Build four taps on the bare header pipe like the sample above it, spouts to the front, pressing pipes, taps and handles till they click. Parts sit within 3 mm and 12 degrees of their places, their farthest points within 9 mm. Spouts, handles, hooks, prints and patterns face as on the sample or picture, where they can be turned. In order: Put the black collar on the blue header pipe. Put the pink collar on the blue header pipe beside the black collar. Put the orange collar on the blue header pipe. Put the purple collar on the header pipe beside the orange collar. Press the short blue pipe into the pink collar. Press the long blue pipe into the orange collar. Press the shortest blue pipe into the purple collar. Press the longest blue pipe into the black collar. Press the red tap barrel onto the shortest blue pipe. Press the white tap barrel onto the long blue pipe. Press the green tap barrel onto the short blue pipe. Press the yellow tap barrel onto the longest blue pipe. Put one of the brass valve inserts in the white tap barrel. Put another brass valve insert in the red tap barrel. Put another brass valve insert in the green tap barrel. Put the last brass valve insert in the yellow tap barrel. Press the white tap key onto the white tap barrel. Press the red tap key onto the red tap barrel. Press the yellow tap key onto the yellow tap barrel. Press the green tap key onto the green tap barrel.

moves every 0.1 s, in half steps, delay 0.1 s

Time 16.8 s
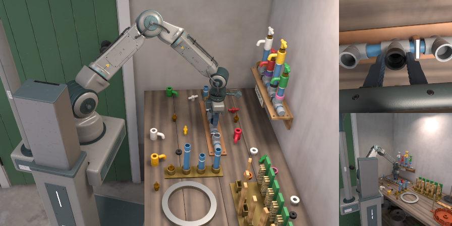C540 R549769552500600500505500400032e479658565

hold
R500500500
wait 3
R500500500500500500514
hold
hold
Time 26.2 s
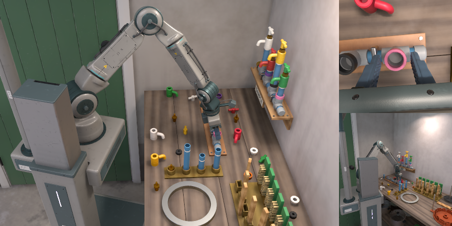C540 R551769532526597501505500400046e480647550

Re506484456
Re509484452
Re506488458
Re506490462
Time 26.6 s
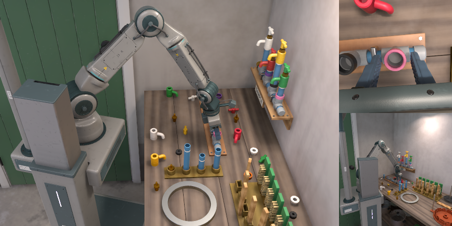C540 R551769532526597501505500400046e481644543

Re506492468
hold
hold
hold
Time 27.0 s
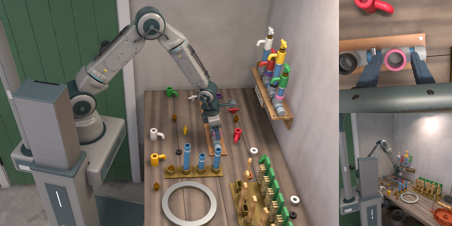C540 R551769532526597501505500400046e482643537

R500484500
R502470498500502500500
R509460486500512498500
R518462469500526500500
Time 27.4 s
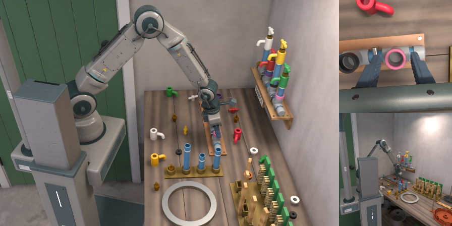C540 R551765532526597501503500400046e479640538

R533476444500542500500
R544494426500554500505
R548508421500560500500
R546514422500562500500
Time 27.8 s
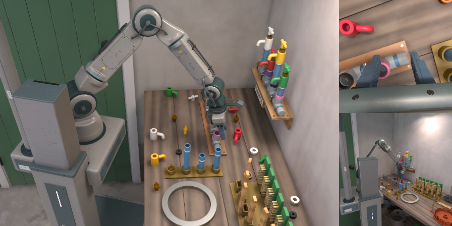C540 R559761519525597493470500404051e483646541

R544522428500562500500
R544530432500562500500
R544536434500562500500
R544540434498562500500
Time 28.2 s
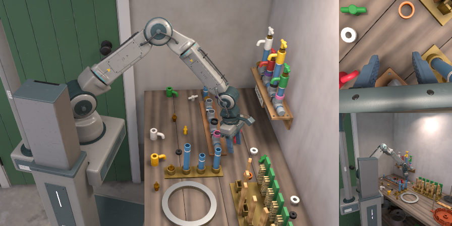C540 R568766504518597483431500428051e493661544

R544542432498560498500
R542544436500554498500
R529538453500538498500
R515530475500522500500
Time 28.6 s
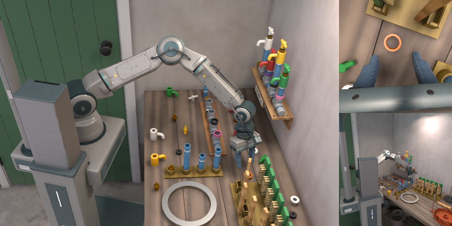C540 R576774491510597476409500459051e501676541

R506516492500510500500
hold
hold
hold
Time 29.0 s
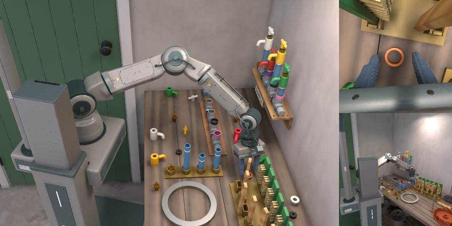C540 R578778488508597475405500469051e504682539

hold
hold
R502508500
R504518500
R502526502
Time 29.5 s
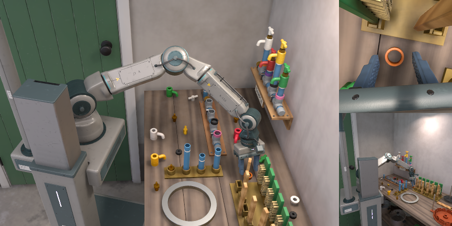C540 R579779488508597475405500469051e504682539

R500526502500500498500
R500520500
R500512498
hold
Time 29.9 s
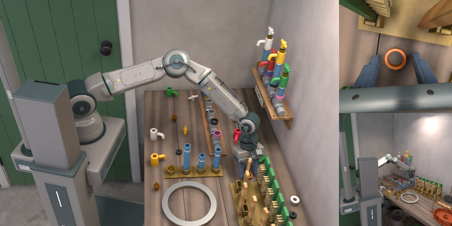C540 R579784488509597475405500469051e505685539

hold
R500500500500500500460
R500500500500500500460
R500500500500500500466
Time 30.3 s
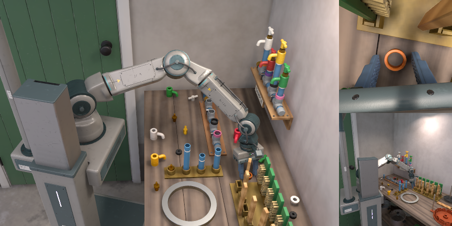C540 R579785488509597475405501469033e505686538

hold
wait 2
R498486504500498500500
R493470514500494500500
R482454537500484500500
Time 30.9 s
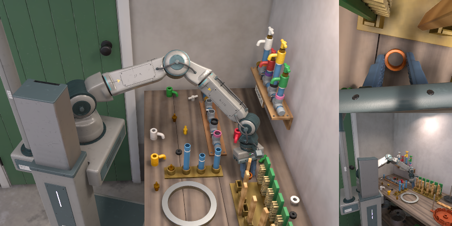C540 R579783489509597476405501468033e504683539

R471444560500474500500
R464438578500464500500
R459438586500460502500
R459446592500456502500
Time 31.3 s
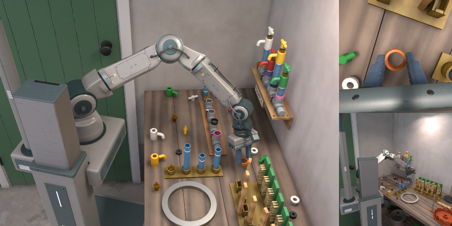C540 R572771502514597478415501448033e494666548

R463456598500454500500
R466466606500452500500
R470476609498450502500
R474488613500448502500
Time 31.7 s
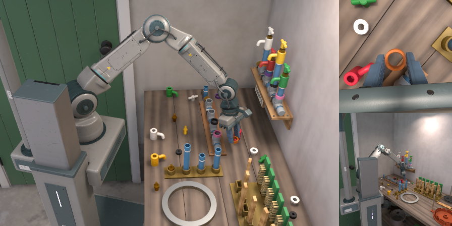C540 R565762524521596484438501422033e483653555

R478498615500448500500
R480502615500450500500
R480506615500450500500
R480506615500450500500
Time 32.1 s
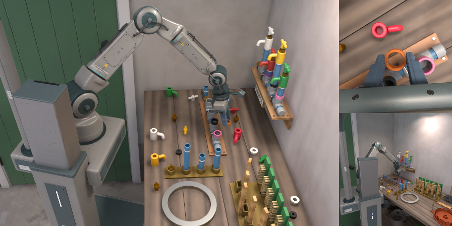C540 R560761549525597492471500404033e477649559

R476506613502452500500
R472504615502454500500e481500523
R468502610500456500500e479502527
R462502608500460500500
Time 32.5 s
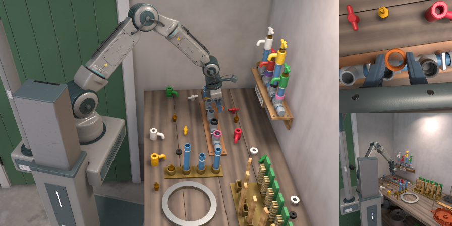C540 R555763573526597502507500400033e472649563

R463500598500466500500
R470502570500476500500
R480508545500484500500
R491506522
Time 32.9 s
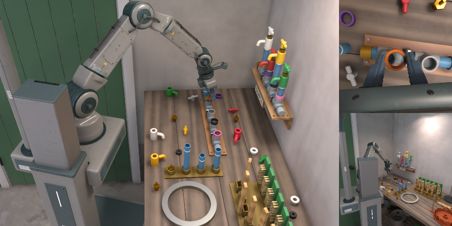C540 R548763591525597507529499404033e469650567

R498502506
hold
hold
hold
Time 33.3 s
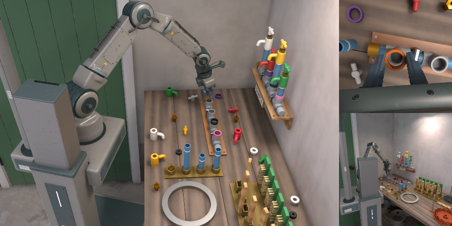C540 R547764593525597508531500405033e469650568

R498508498
R496518498
R498520498
R500518500
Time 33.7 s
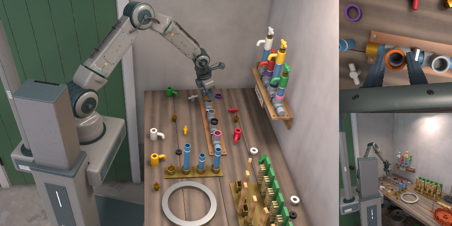C540 R547767593525597508531500405033e470651568

R500512500
R500510500
hold
hold
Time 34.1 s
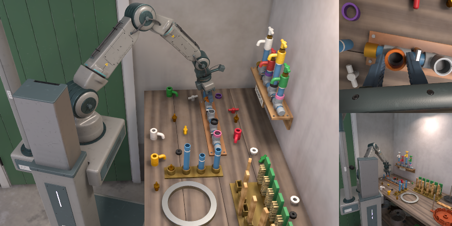C540 R547769593525596508531500405033e471652568

R500502500500498500514
hold
R500502498500500500500
hold
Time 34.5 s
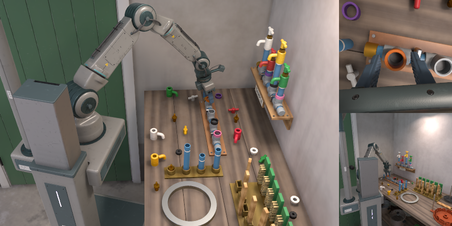C540 R547769593525596508531500405047e471652568

R500496500
R500486500
R500474504
R507470516
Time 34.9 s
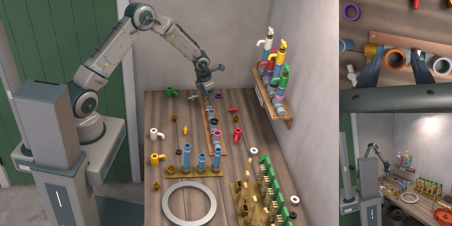C540 R547766593525596508531500405047e470651567

R518476537
R533496560500496500500
R542516574500488500504
R544530577500478500500
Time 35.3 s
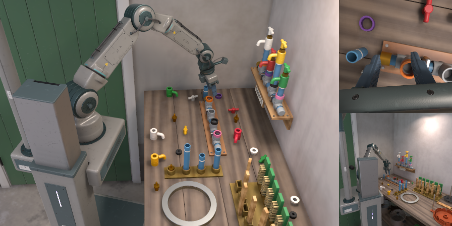C540 R553765604525597509535500406048e472658572

R542536572500472500500
R536542566500472500500
R531548556500476500500
R520544537500484500500
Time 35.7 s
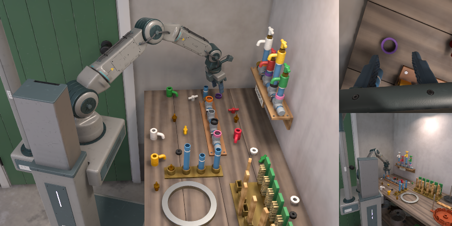C540 R562774618522597513552500415051e481674575

R509532517
R502516504
R500506502502500498500
R500500500
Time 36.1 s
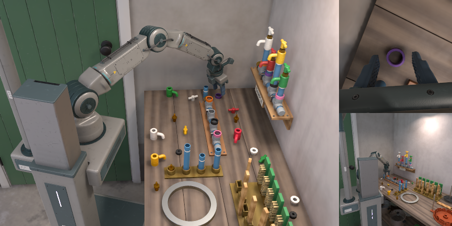C540 R563778620522597514555500416051e483679575

hold
hold
hold
R498508500
R496518500
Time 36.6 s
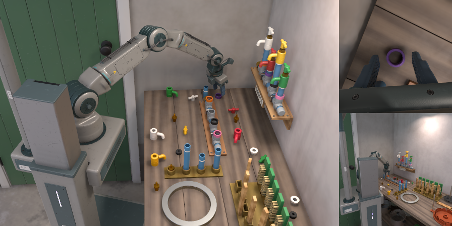C540 R563778620522596514555500416051e483678575

R496526500
R498526498
R500520498
R500512500
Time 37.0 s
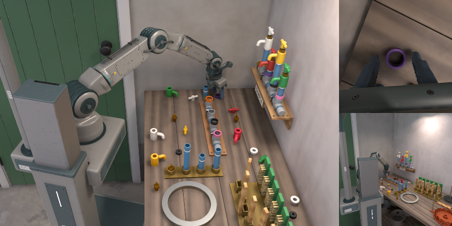C540 R562784620522597514555500416051e483681576

R500506500
R500502500
hold
R500500500500500500460
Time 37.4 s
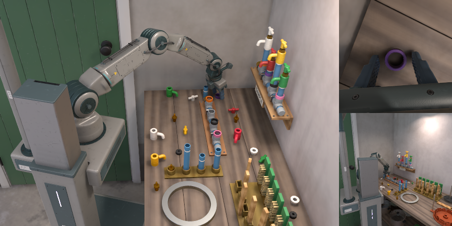C540 R562785620522596514555500416051e483682576

R500500500500500500460
R500500500500500500464
hold
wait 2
R500486500
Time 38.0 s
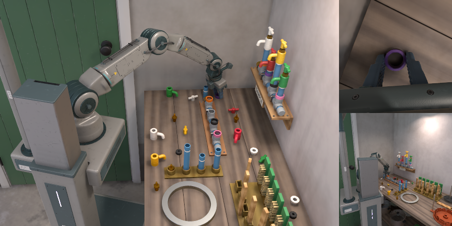C540 R562785620522596514555500416033e483682576

R500468496
R499444482
R498432460500502500500
R498434434500510500500
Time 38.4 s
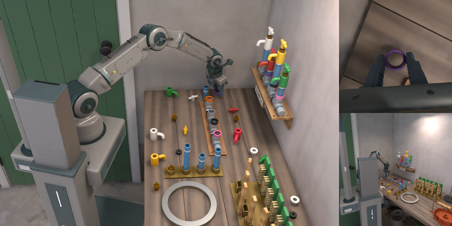C540 R562774616522596514554500416033e482673573

R497448414500518502500
R491460403500524502500
R483466399500526500500
R469472402498524500500
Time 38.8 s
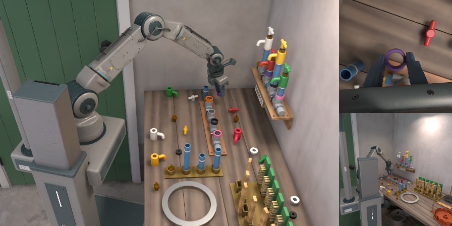C540 R560765596524596511540501408033e478657565

R459478404498520502500
R457490410500512502500
R460498418
R471508442
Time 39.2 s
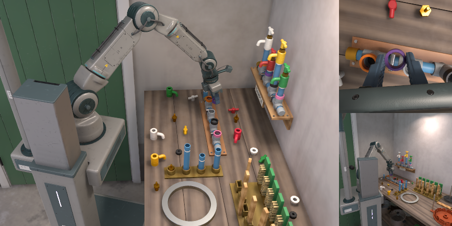C540 R552762579525597509531501405033e474648559

R482514465498500500500
R493512486
R498504496
hold
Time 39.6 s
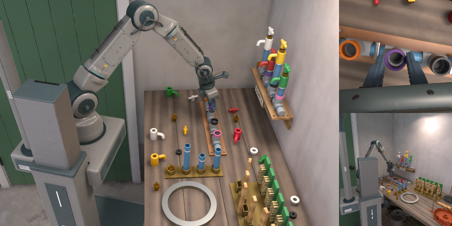C540 R549764572525597508531500405033e474644555

hold
R498508500
R498516500
R498518500
R500516500
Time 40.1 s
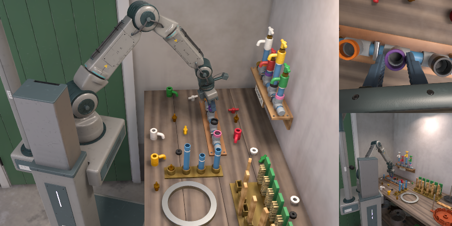C540 R548767572525597508531500405033e475646555

R500514500
R500510500
hold
hold
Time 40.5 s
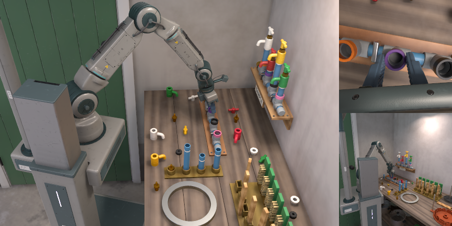C540 R548769572525597508531500405033e476647555

R500502500500500500514
hold
hold
hold
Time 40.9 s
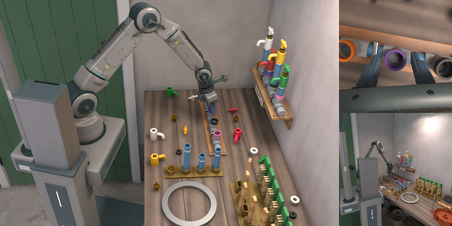C540 R548769572525597508531500405047e476647555

R500492500e494498506
R500478500
R497468488
R494470464
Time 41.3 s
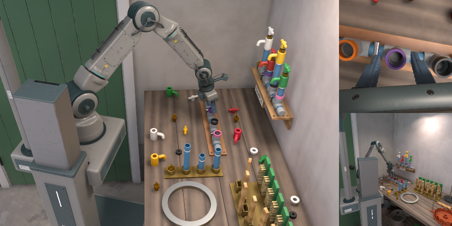C540 R548766572525597508531500405047e475646556

R490474435500500502500
R483480411500500504500
R480484395498500506494
R480488391495500510500
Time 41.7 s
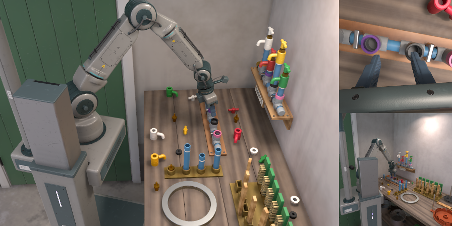C540 R545761557523597508531500405047e473639547

R480492391495500514500
R478496391495500516500
R480494389495500516500
R478494391493500516500
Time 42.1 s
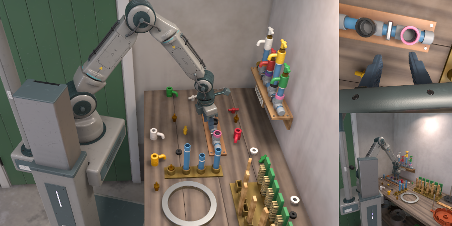C540 R540759531512599504531500405041e475635532

R476492391493500516500
R476488391495500514500
R476486393495500512500
R475486399495500510500
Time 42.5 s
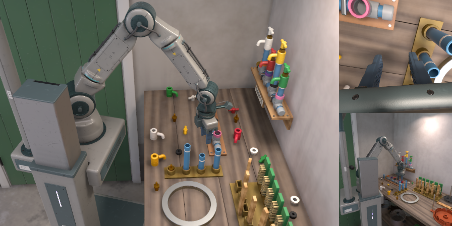C540 R535757510503600501531500405041e475634525

R480492417
R487500443
R492502468
R497502488
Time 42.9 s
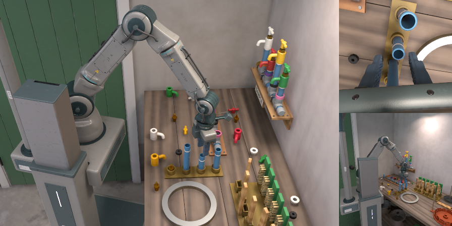C540 R531756494500600500531500405041e475633517

hold
hold
hold
R502514502
R502530502
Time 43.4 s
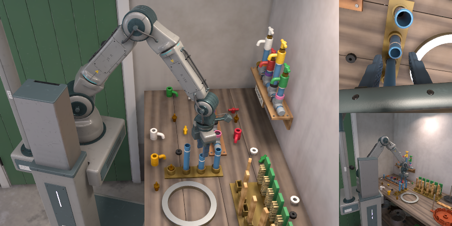C540 R531756494500600500531500405041e476634517

R502540502
R500540500
R498532500
R500522500
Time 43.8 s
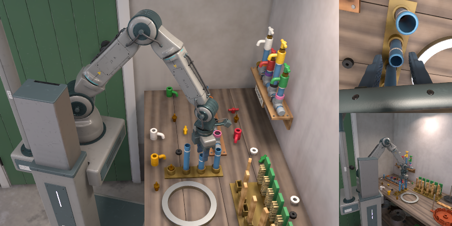C540 R531764494500600500531500405041e481638516

hold
R500502500
R500500500500502500460
hold
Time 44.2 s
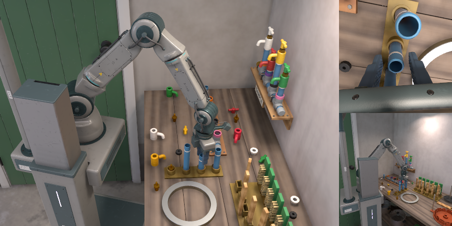C540 R532766494500600500531500405041e481639516

hold
hold
hold
hold
R500486500
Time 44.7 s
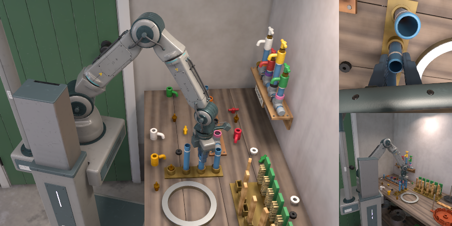C540 R532766494500600500531500405022e482639516

R500470502
R502452504
R503440512
R516440537
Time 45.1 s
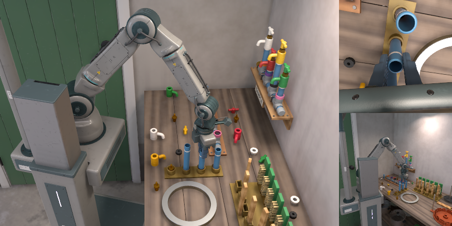C540 R532759495500600499531499405022e478636517

R527450562
R538464578500504500500
R543474586500510500500
R543480586500520500500
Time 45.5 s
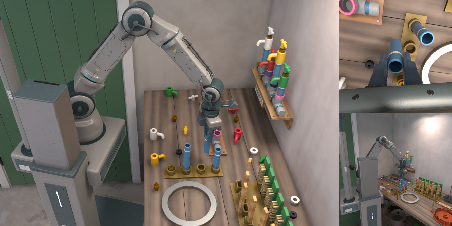C540 R540749511500600500527500404022e474633526

R543482584502528500500
R540480580502530500500
R534482574500526500500
R525490555
